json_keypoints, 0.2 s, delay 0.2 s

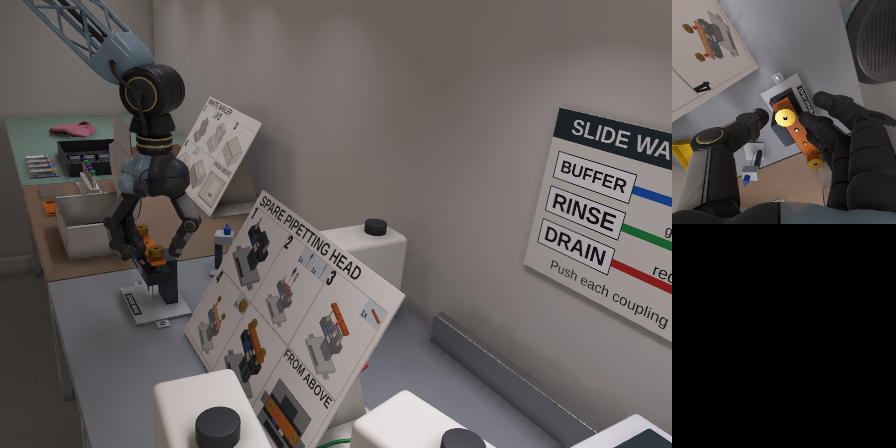R 714 -71 155, -1 0 -100, -92 39 1, 41, tips 0 -33 176, 30 46 178, 0 31 178, -30 46 178. Camera 636 -1048 592, 38 85 -37, 92 -37 8
{"arm": {"points": [715.7, -71.3, 274.6, 742.4, -82.6, 154.3, 686.6, -59.2, 155.0], "thumb": [0.0, -33.0, 175.8], "index": [30.3, 46.1, 177.9], "middle": [0.0, 30.8, 178.0], "ring": [-30.3, 46.1, 177.9]}}

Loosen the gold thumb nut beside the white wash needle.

{"arm": {"points": [715.0, -72.6, 274.7, 731.8, -79.6, 154.5, 696.0, -64.9, 154.9], "thumb": [0.0, -21.0, 175.8], "index": [30.3, 46.0, 177.8], "middle": [0.0, 16.8, 176.0], "ring": [-30.3, 46.0, 177.8]}}
